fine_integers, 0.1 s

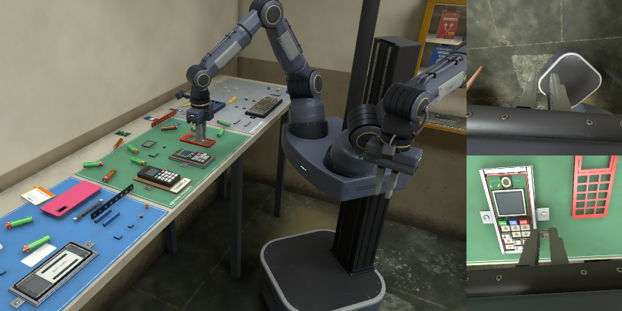R 497 -128 922, -1 0 -100, -69 -72 0, 13. L 200 473 1024, 0 0 -100, 58 -82 0, 15. Base. Camera 772 1070 1535, -27 -83 -49, -95 31 1
49748,-12828,92172,29129,-11715,-78,1300,20006,47294,102384,29922,9463,31,1510,0,0,0

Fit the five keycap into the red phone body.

51663,-8705,90903,28953,-12072,-81,1091,20020,47353,102347,29915,9463,40,1510,-2,-14,2
